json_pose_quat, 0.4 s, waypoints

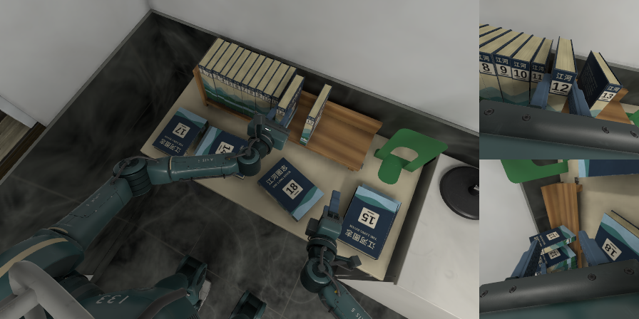R 514 -196 936, 92 12 -37, -37 -5 -93, 62. L 692 41 973, 98 0 -20, 0 -100 -1, 28. Base. Camera 263 -112 1695, 30 24 -92, 50 -87 -7
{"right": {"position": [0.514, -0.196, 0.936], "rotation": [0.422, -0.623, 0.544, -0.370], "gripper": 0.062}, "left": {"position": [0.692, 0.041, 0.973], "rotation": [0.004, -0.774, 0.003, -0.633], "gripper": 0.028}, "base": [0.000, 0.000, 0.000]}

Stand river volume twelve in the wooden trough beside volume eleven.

{"left": {"position": [0.697, 0.054, 0.955], "rotation": [0.011, -0.773, 0.006, -0.635], "gripper": 0.000}}
